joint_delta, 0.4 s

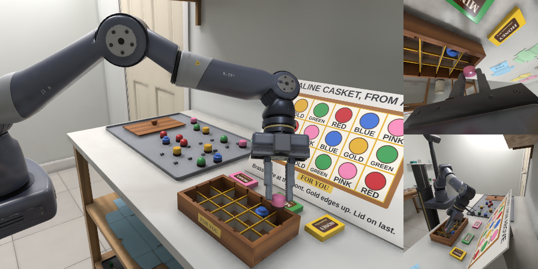R joints 41 70 33 -35 85 -75, 455 -508 91, -45 -37 -81, 64 -77 0, 28. Torso joints 426. Base. Camera 9 -754 393, 65 68 -34, 72 -69 1

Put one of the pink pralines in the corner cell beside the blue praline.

R504507499499488498498 B500500500
